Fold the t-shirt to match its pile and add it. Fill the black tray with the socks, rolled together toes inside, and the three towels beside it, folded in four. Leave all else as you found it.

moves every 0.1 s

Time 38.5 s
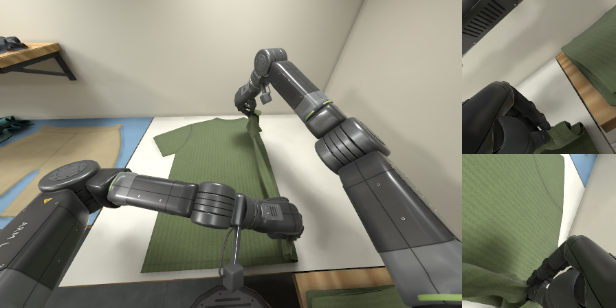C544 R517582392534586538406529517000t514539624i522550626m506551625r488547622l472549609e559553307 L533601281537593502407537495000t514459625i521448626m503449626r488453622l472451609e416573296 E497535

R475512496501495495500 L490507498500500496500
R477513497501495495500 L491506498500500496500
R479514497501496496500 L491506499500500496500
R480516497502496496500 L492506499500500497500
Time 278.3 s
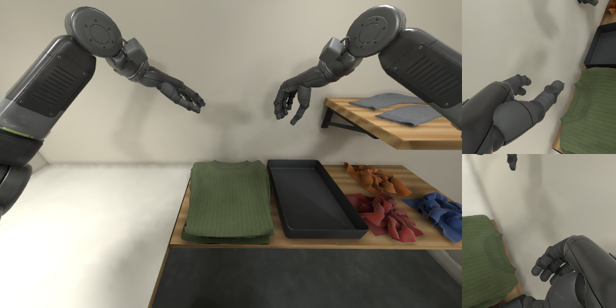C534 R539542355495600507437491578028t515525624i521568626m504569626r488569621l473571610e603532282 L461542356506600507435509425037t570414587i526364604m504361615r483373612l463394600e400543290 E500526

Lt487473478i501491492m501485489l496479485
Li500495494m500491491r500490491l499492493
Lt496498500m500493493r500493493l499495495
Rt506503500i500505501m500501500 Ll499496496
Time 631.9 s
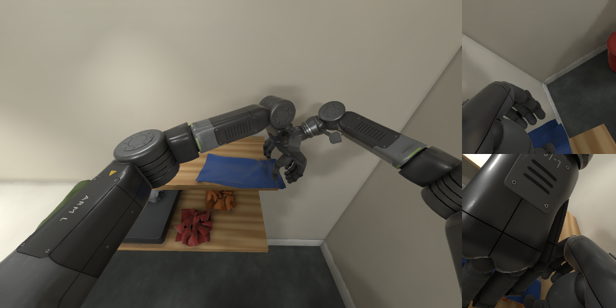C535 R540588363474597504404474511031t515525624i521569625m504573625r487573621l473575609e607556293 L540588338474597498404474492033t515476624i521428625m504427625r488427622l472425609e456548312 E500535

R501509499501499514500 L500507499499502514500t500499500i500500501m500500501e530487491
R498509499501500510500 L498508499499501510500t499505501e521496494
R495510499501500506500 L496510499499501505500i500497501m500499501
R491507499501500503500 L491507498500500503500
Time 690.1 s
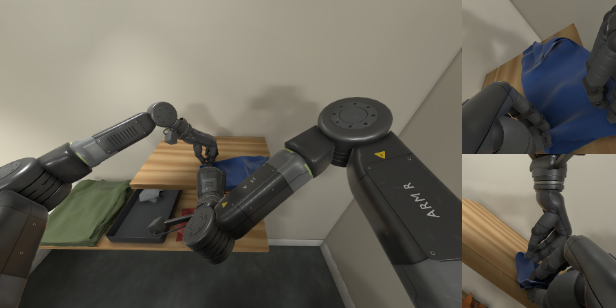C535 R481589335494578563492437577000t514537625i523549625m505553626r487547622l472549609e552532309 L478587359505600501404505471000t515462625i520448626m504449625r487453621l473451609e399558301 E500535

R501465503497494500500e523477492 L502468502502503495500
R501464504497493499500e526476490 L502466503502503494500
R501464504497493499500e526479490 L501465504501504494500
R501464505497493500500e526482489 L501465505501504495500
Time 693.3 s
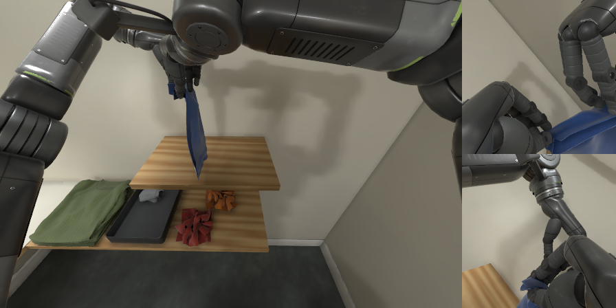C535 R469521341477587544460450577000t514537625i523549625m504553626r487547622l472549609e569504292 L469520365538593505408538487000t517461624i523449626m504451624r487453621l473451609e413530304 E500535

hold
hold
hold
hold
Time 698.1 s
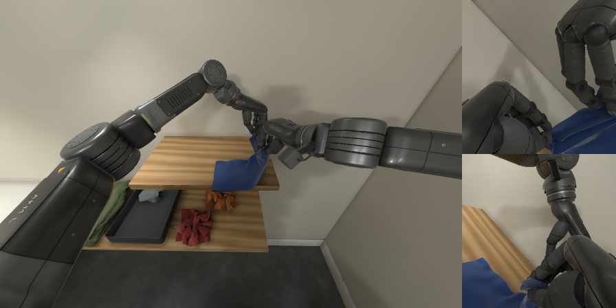C535 R521561341477586544460450577000t514537625i523549625m504553626r487547622l472549609e618536277 L521561365521598503403521487000t517461624i523449626m504451624r487453621l473451609e435545313 E500535

L498499499
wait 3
R497499498 L497499499
R496499498 L496499499
hold
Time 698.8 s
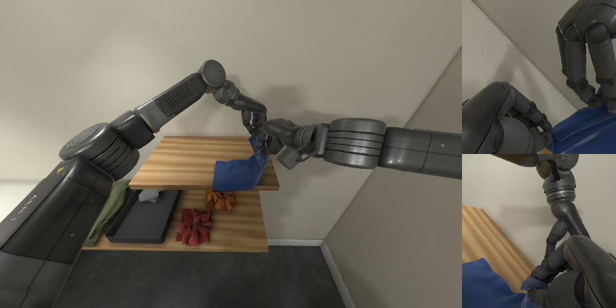C535 R521561341477586544460450576000t514537625i523549625m504553626r487547622l472549609e618536278 L520561365521598503403521487000t517461624i523449626m504451624r487453621l473451609e434545313 E500535

hold
hold
R501499499 L501499499
R503500499 L504500499500500501500
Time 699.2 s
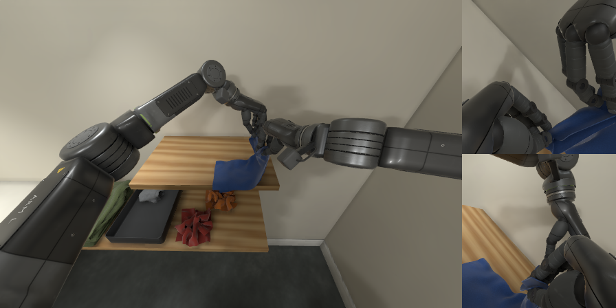C535 R521561341477586544460450577000t514537625i523549625m504553626r487547622l472549609e618536278 L521561365521598503403521487000t517461624i523449626m504451624r487453621l473451609e434545313 E500535

R506502499 L506501498
R508503498 L508502498500500501500
R508503498e507502491 L509503499500500501500
R508502498 L509503499500500502500
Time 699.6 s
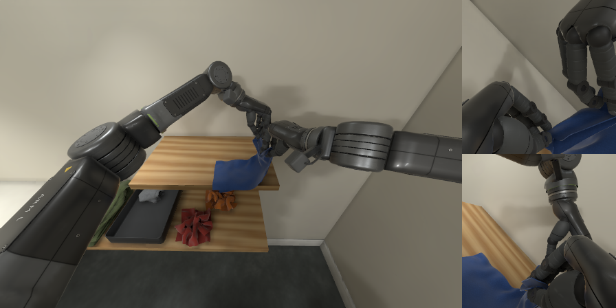C535 R524562341477587544460450577000t514537625i523549625m504553626r487547622l472549609e620537275 L524562365519598502403519487000t517461624i523449626m504451624r487453621l473451609e438545313 E500535

R507502499 L507502499
R506502499 L506501498
R504502499 L504501499
R502500499 L503501499500500501500
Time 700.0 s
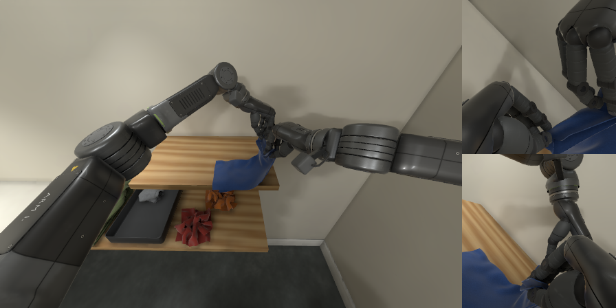C535 R527564341477586544460450576000t514537625i523549625m504553626r487547622l472549609e622538272 L527563365517598502402518487000t517461624i523449626m504451624r487453621l473451609e441544313 E500535

hold
R500499498 L500499498500500500500
hold
hold
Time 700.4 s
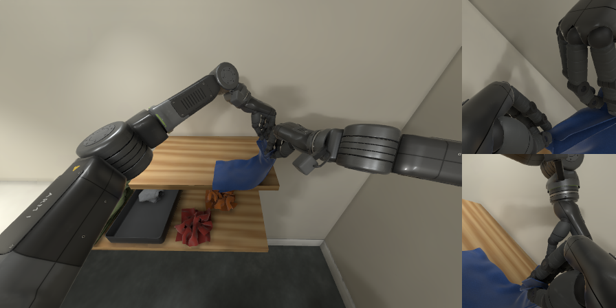C535 R527564341477586544460450577000t514537625i523549625m504553626r487547622l472549609e622539272 L527564365517599502402517487000t517461624i523449626m504451624r487453621l473451609e441544313 E500535

hold
R493499499500501500500 L494499499
R487499499500503500500 L488499499500500501500
R480499499500504500500 L481499499500501502500
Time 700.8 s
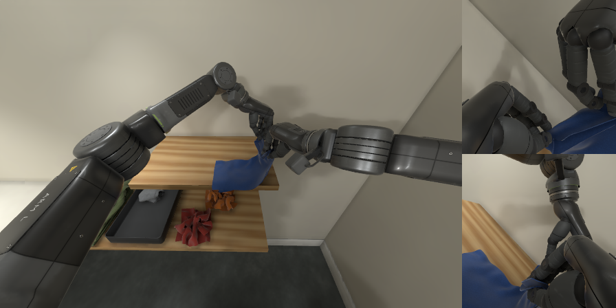C535 R525564341477586545461450577000t514537625i523549625m504553626r487547622l472549609e620538274 L525564365516599502402517487000t517461624i523449626m504451624r487453621l473451609e440544313 E500535

R476499498500505500500 L477499499500501502500
R474500498500506500500 L477500499500502502500
R474501498500507500500e473488526 L477502499500502502500e487498500
R475503498500507500500e471488526 L478504499499502502500
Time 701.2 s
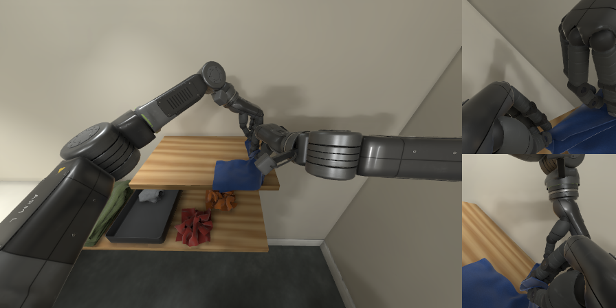C535 R515565341481587546469450581000t514537625i523549625m504553626r487547622l472549609e612534284 L516565365513599502401513489000t517461624i523449626m504451624r487453621l473451609e435545313 E500535

R475505498500507500500e469490526 L477505499
R475508498500506500500 L478508498500502502500
R476509499500506499500 L478509499500502502500
R478510499500506499500 L480510499500502502500
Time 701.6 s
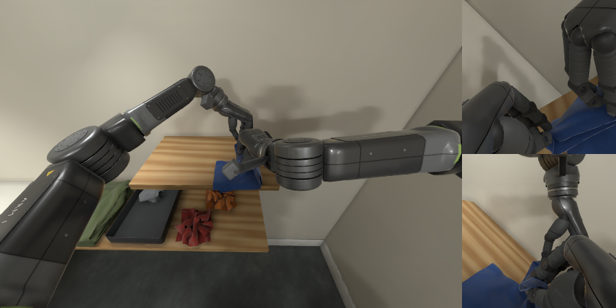C535 R506568341486587548476450583000t514537625i523549625m504553626r487547622l472549609e600531294 L508568365511599501401511492000t517461624i523449626m504451624r487453621l473451609e429546312 E500535

R479512498500506500500 L481512499
R480515498500506500500 L482515498500502502500
R481516499499506500500e470502517 L484517498500502502500
R483518499499506499500e471503515 L485517499500502502500
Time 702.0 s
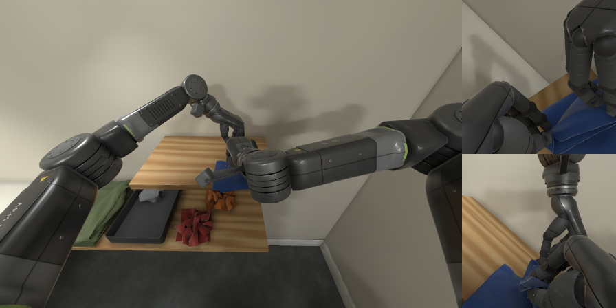C535 R499574341490587548482451585000t514537625i523549625m504553626r487547622l472549609e588532301 L501575365508600501401508494000t517461624i523449626m504451624r487453621l473451609e424550312 E500535

R486519498499505499500e474506513 L487519499500502502500
R488520498499505500500e476509512 L489519499
R490519499499505500500 L491518498500501501500
R492519499499504500500 L492517499500501501500
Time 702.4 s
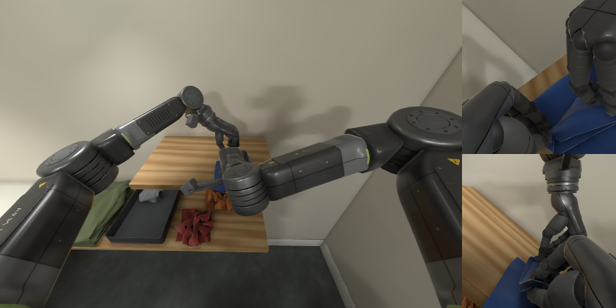C535 R495582341493588547488452587000t514538625i523549625m504553626r487547622l472549609e578535306 L497582365507600500400507496000t517461624i523449626m504451624r487453621l473451609e420554311 E500535

R493516499500503500500 L494515499500501501500
R496513499500503500500 L497512499
R498509498 L498508498500501501500
R499504498499501500500
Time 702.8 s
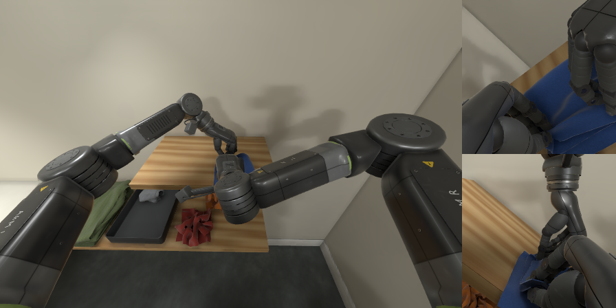C535 R493588341495588547491453588000t514538625i523549625m504553626r487547622l472549609e574539309 L495587365506600500400506497000t517461624i523449626m504451624r487453621l473451609e419557310 E500535

hold
R500499499500500500500 L501499499
hold
hold
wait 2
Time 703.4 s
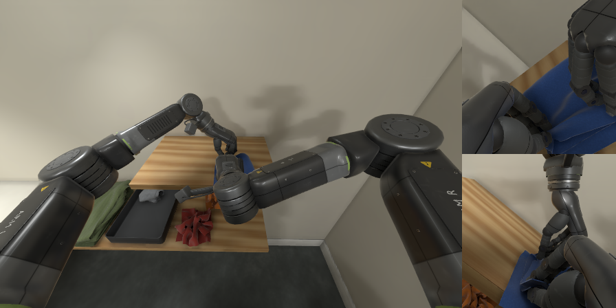C535 R492588341495588547491453588000t514538625i523549625m504553626r487547622l472549609e573539309 L495587365505600500400505497000t517461624i523449626m504451624r487453621l473451609e419557311 E500535

R502499499 L502499499
hold
hold
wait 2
R499500498 L499500498
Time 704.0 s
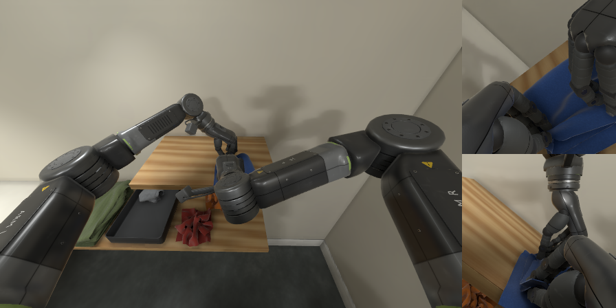C535 R493588341495588547491453588000t514538625i523549625m504553626r487547622l472549609e574539309 L495587365505600500400505497000t517461624i523449626m504451624r487453621l473451609e419557311 E500535

R498500498 L498501499
R497501497 L498501499
R496501498 L498501499
R497500498 L498500499
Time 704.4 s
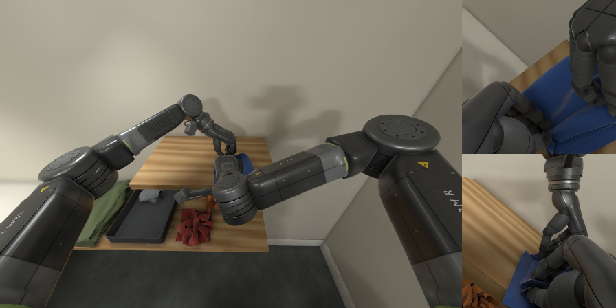C535 R492589340495588547491453588000t514538625i523549625m504553626r487547622l472549609e572540309 L495588365505600500400505497000t517461624i523449626m504451624r487453621l473451609e419558310 E500535

hold
hold
hold
R501499499492500499500t503520492e502495498 L499500499500499502500t500481493i497511496l500499500
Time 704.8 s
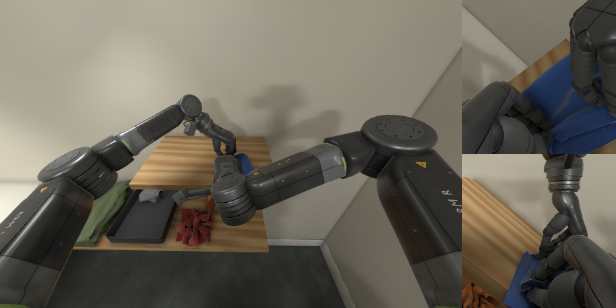C535 R491589340495589546491454588000t514538625i523549625m504553626r487547622l472549609e572540309 L494588365505600500400505497000t517461624i523449626m504451624r487453621l473451609e418558310 E500535

R501499498485500498500t502512495i497497498m500499498r500506501l498506501 L498501499500499503500t500489495i498504498m500497500r500494501l498494501
R500497497484500498500t502495499i498512501m499512499r499516501l498514502 L498501499t499505499i499490500m500487501r499486501l498485501
R500498496487500499500t502483500i500521500m500519499r499524500l500525500 L497500499500500501500t499516500i499483500m500484501r499478501l499478501
R500498497490500499500t502480501i499522500r500517499 L497499499t499519501i499483500m500480501r500484500l501484500
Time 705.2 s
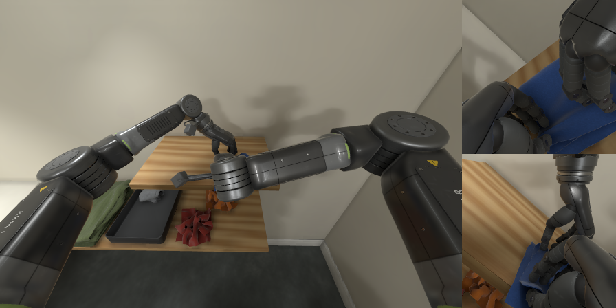C535 R491589339497596529490471595012t515534624i522558626m504563625r486561623l470563611e573538309 L493589365503600500400503496009t516465623i522441626m504441625r487440622l471438611e418557310 E500535

R501499497492500499500t500485501i499517499m500512500r502508499l502512499 L497498498t499514501i499487500r501492499l501493499
R501499496494500499500t500494500i499507499m500505500r501506499l501505499 L497498498t500505500m500493500r501495499l501495499
R501499496495500500500t500499500 L497499498t500501500i500498499
R501499497495500500500 L497499498
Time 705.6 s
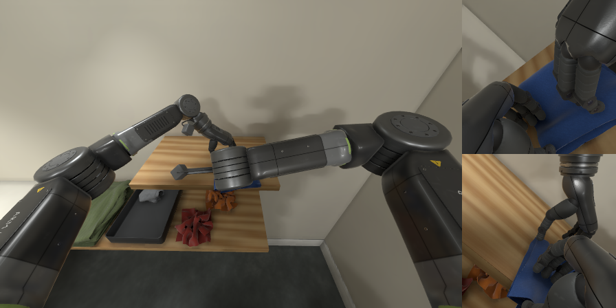C535 R492589338498598520490480597040t515519624i521574625m504574625r488573621l472576609e574538308 L492589365503600500400503496034t515478624i521428626m504428625r487430622l472428610e417557310 E500535

R501499497495500500500 L497499499
R501499496495500499500 L497499499
R501499496496500499500 L497499499
R500499496497500500500
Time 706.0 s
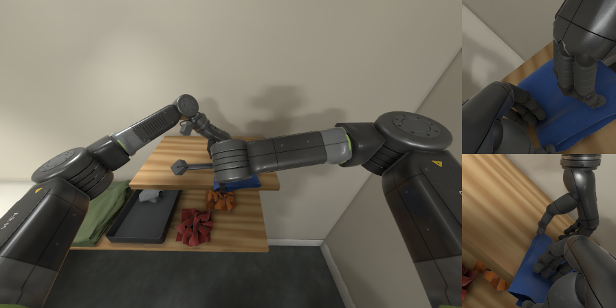C535 R492589337499599513490487599039t515519625i521574625m504574625r487574621l472576609e574538308 L490589365503600500400503496034t515478624i521428625m504428625r487429622l472426610e416557310 E500535

R500499496498500500500
R501497497 L500497498
R502493498 L500493498e500492500
R504486497e503490497 L498486499e501490500
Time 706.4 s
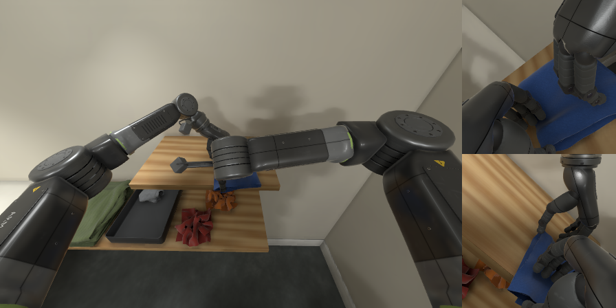C535 R492587336499599511490489599039t515519625i521574625m504574625r487574621l472576609e574537308 L490587365503600500400503496034t515478624i521428625m504428625r487429622l472426610e416556310 E500535

R507481495 L496480499
R512476494500500500500 L494476498
R516477493 L493475498
R513484496 L495482499
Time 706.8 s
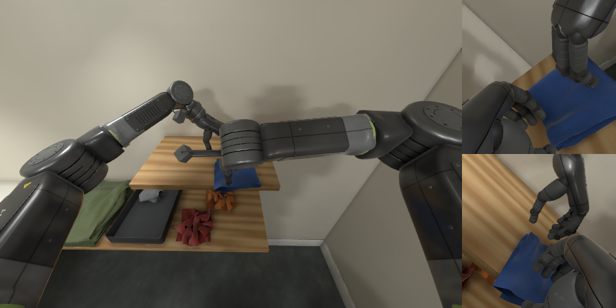C535 R497579334499599511490488599039t515520625i521574625m504574625r487574621l472576609e579533306 L487579365503600500400503496034t515478624i521428625m504428625r487429622l472426610e416552309 E500535

R506493497 L498492499
hold
hold
hold
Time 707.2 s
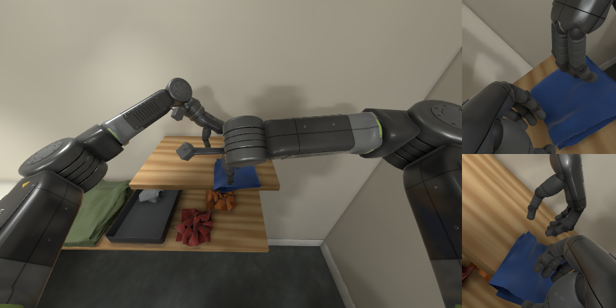C535 R497578334499599511490489599039t515520625i521574625m504574625r487574621l472576609e580532305 L487578365503600500400503496034t515478624i521428625m504428625r487429622l472426610e416551309 E500535

R500499499
R501499499t500498500i500503501m500502500r500503500l500503500 Lt500503500i500497500m500497500r500496500l500497500
R506499498501499500500t500492500i500508501m500508500r500508500l501506500 L498498495501497499500t500509500i500492500m500492500r500491500l500491500
R511499498502497501500t500491500i500509500m500509500r500509500l500509500 L495497492501493498500t500511500i500489500m500489500r500488500l501491500
R517499498503495501500 L492496487501490497500t500509500l501493500
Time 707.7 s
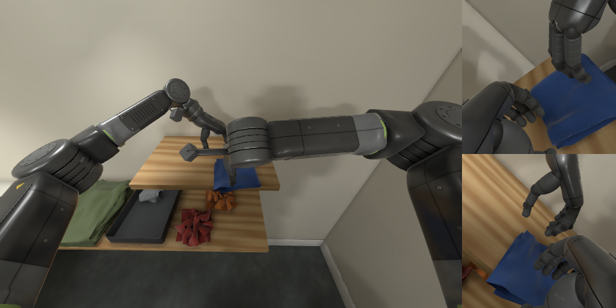C535 R499578334499599512489488599048t515515625i521579626m504579625r487579621l473580609e583532304 L486578364503600500400503494045t515483624i521423625m504423625r487423622l472421610e412552308 E500535

R521499497504494501500 L491496484501487496500l500495500
R522499497505493501500 L492497482502486495500e468502484
R521499497505493501500 L493498482502485495500e469501483
R520499498505493501500 L494498482502485495500e472500483
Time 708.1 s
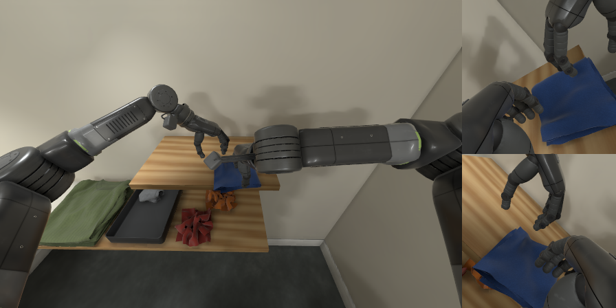C535 R507578333496598518480481596058t515511625i521583625m504583625r487584621l472585609e594535299 L483576358509599504404510474057t515490624i521417625m504417625r487416622l472414610e400553302 E500535

R518499498504493501500 L495498483501486495500
R515499499504493501500 L496499483501486495500
R513499499504493501500 L498499483502486495500
R511500498505494501500e519505487 L499499482503485495500
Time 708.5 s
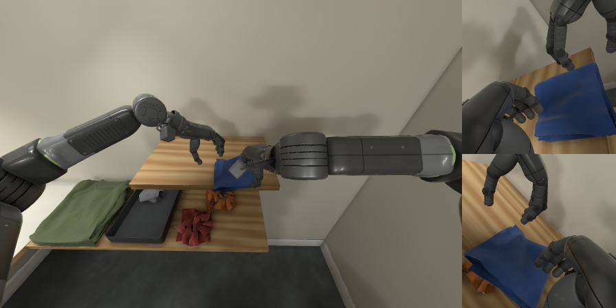C535 R513578333492597523471475592058t515511625i521583625m504583625r487584621l472585609e604539294 L481576352515598509412517456057t515490624i521417625m504417625r487416622l472414610e391553296 E500535

R509500498505495502500 L500499481503485495500
R507500498504495502500 L503501479503486495500
R506501498503496502500 L506502478503486496500
R505502499503496501500 L509504477504486496500
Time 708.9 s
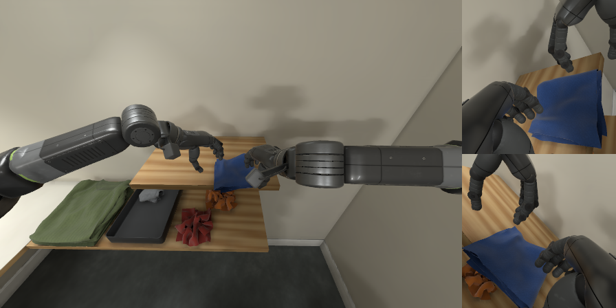C535 R516579333488595528465469589058t515511625i521583625m504583625r487584621l472585609e610541289 L482577344519597517424525440057t515490624i521417625m504417625r487416622l472414610e385553291 E500535

R505503499503496501500 L510506477504486496500
R505505499504496502500 L511508477504486496500
R504506499504496502500 L511508479504485496500e506503506
R503506499504496502500 L511509481504485496500
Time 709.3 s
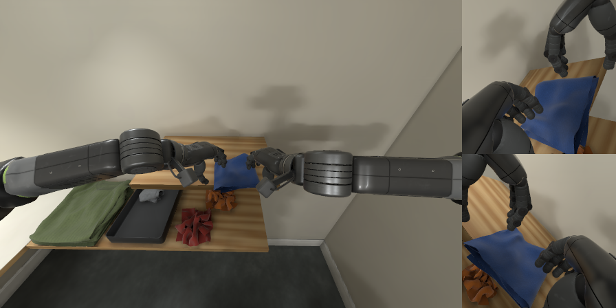C535 R518581334485593532461464585058t515511625i521583625m504583625r487584621l472585609e614545286 L486580336520594526439533428057t515490624i521417625m504417625r487416622l472414610e385554291 E500535

R503507499503497502500 L510511485504486496500
R502509499503497502500 L506512489504487496500
R501512499503497501500 L503514493504489497500
R500516498 L501517496
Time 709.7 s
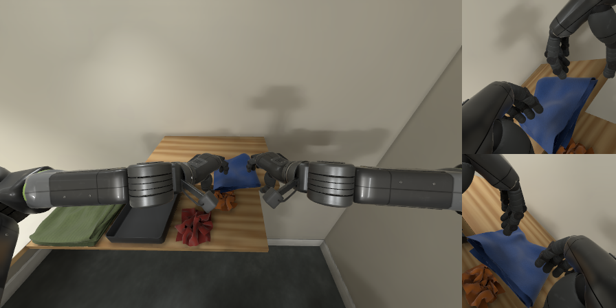C535 R518585334481592536458460581058t515511625i521583625m504583625r487584621l472585609e616549284 L489585332519592535455540420057t515490624i521417625m504417625r487416622l472414610e389558295 E500535

R500519498 L501519498
R500518499 L500517499500500500500
R500514499 L500513499
R500508499 L499507499
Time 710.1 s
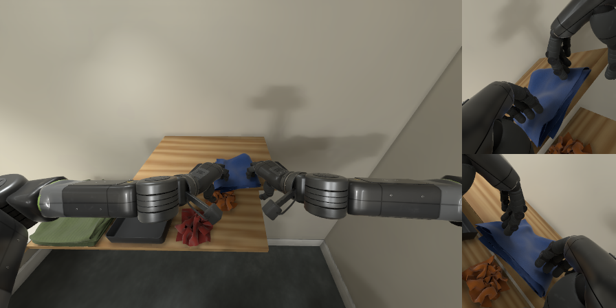C535 R519592334481591536458459581058t515511625i521583625m504583625r487584621l472585609e617554284 L489592332519591536456540420057t515490624i521417625m504417625r487416622l472414610e390563295 E500535

hold
hold
L500499498
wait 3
R499499499
hold
hold
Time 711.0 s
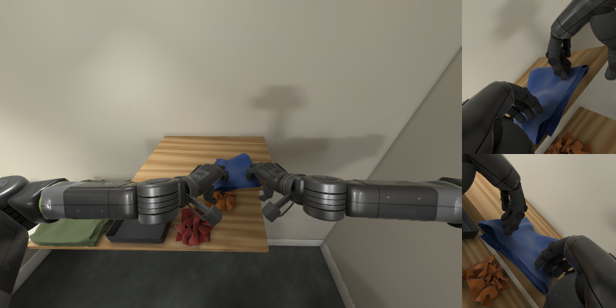C535 R519593334481591536458459581058t515511625i521583625m504583625r487584621l472585609e617555284 L489593332519591536456540420057t515490624i521417625m504417625r487416622l472414610e390564295 E500535

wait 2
R499499499 L500500499
R499500499
L500501499
R500500500
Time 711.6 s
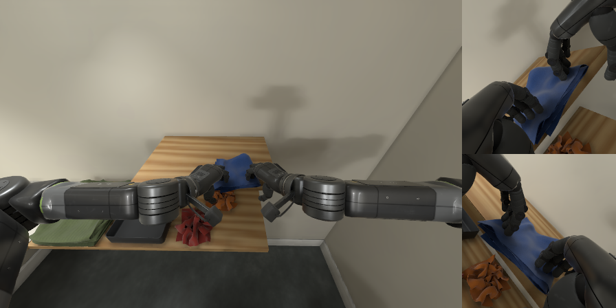C535 R518593334481591536458459581058t515511625i521583625m504583625r487584621l472585609e617555284 L489593332519591536456540420057t515490624i521417625m504417625r487416622l472414610e390564295 E500535

R500500500 L500500500
R500501499501500501500 L500501499501499499500
R501502497503500502500 L499502498503499498500
R502503495505500503500 L499503497505500497500
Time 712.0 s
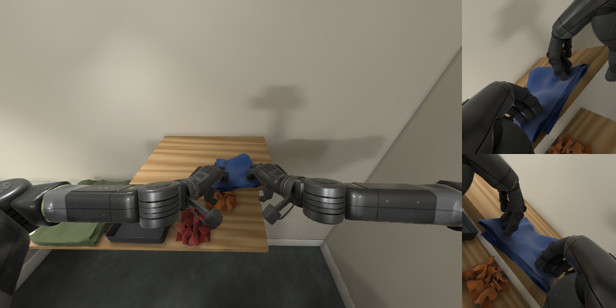C535 R519594334480590538458457580058t515511625i521583625m504583625r487584621l472585609e617556284 L489594332520590538458543420058t515490624i521417625m504417625r487416622l472414610e390566295 E500535

R502503494507500503500 L499503497507500496500
R502503493508500504500 L499504497508500495500
R502503494508500504500 L499504497508500495500
R502503494507500504500 L499503497508500496500
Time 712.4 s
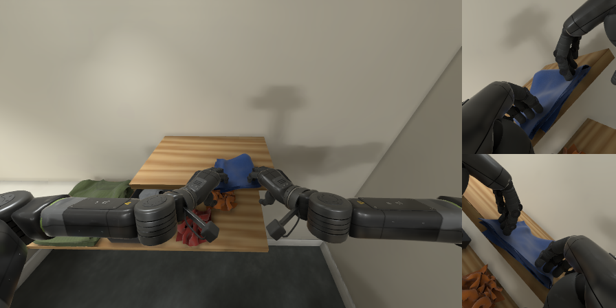C535 R519595332475584547461446575058t515511625i521583625m504584625r487584621l472585609e619562281 L489595332526584547461554426058t515490624i521417625m504416625r487416622l472414610e388571292 E500535

R502503495507500504500 L499503497507500497500
R501502496 L499502498505500498500
R500501498502500501500
R500500499
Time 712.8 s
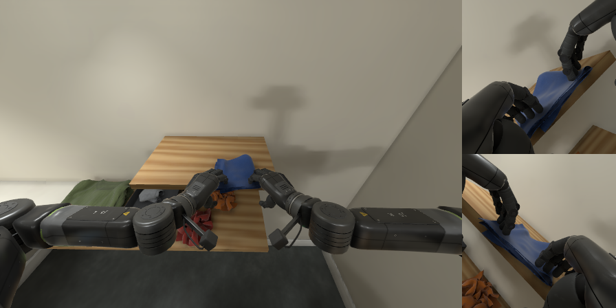C535 R520596332473581552463441572058t515511625i521584625m504584625r487584621l472585609e621566278 L489596332528581552462559429058t515490624i521416625m504416625r487416622l472414610e387575290 E500535

Rm500499500 Li500501501m501501500
hold
Li499501501
Ri500499501 Li499501500
Rm499498500
R499497500 L500498500
R499495501i500498500 L500495501m499501501
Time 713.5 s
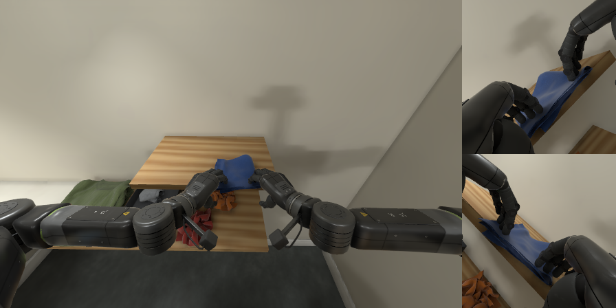C535 R520596332473581552463442572058t515510625i521584626m504583625r487584621l472585609e621566278 L489596332528581552462559429058t515490624i521416626m505416625r487416622l472414610e387575290 E500535

R496495505 L501495503
R494497509i500500499m501500500 L502497504m499500500
R495500508m501501500 L502500503
R497502505 L501502502
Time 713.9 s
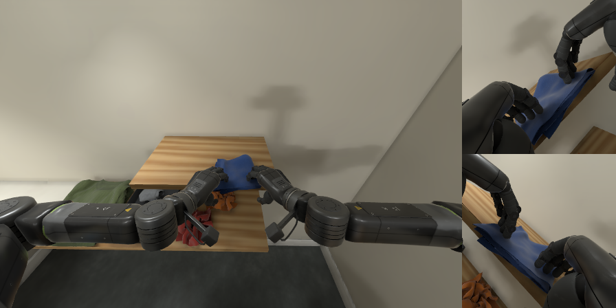C535 R518595334473581552462442572057t515510625i521582625m504582625r487584621l472585609e619565281 L490595333528581552462559429058t515490624i520417626m504417626r487416622l472414610e387574291 E500535

R498504501 L500504500i501500500
R499504499 L500504499
hold
L500502499m501500500
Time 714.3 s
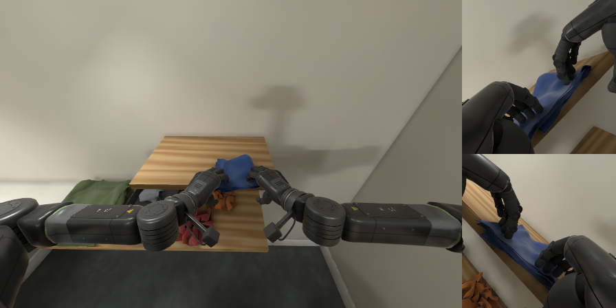C535 R518596335473581552463441572058t515510625i521583625m504584625r487584621l472585609e619566281 L490596333528581552462559429059t515490624i521416626m504416625r487416622l472414610e388576291 E500535

R501501498 L499501498
R502501496i500500501 L499501497i500501499
R503500493 L498501496m500501500
R503500492500500500500i500498501 L498501495m500502500
